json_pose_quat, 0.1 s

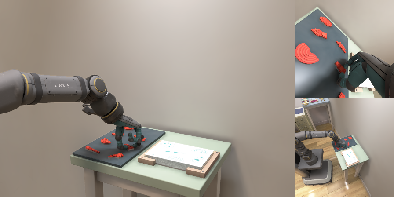R 475 27 9, -4 -15 -99, 98 -20 0, 8, tips 15 24 91, 15 52 92, 5 37 54. Base. Camera -47 -595 378, 66 70 -26, 73 -69 -1
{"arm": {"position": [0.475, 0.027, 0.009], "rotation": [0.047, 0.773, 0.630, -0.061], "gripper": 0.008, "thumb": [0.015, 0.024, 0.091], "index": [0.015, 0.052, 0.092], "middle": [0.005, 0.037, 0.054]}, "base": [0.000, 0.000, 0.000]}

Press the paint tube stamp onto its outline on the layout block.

{"arm": {"position": [0.475, 0.028, 0.015], "rotation": [0.087, 0.768, 0.626, -0.107], "gripper": 0.000, "thumb": [0.015, 0.030, 0.088], "index": [0.016, 0.044, 0.089], "middle": [0.005, 0.038, 0.053]}}
